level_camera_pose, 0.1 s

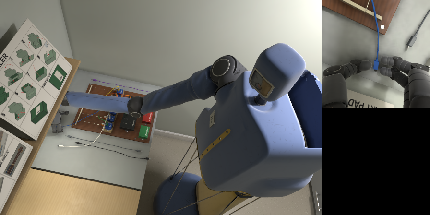R -486 1544 818, 1 100 1, 18 1 -98, 20, tips 0 -22 158, 15 20 160, -15 20 160. Base. Camera 1557, 10 83 55, 99 -12 0
R379886455501600501518501402020t500500500i500500500m500500500 B500500500

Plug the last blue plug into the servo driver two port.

R379888455502600506527505404020i500500501
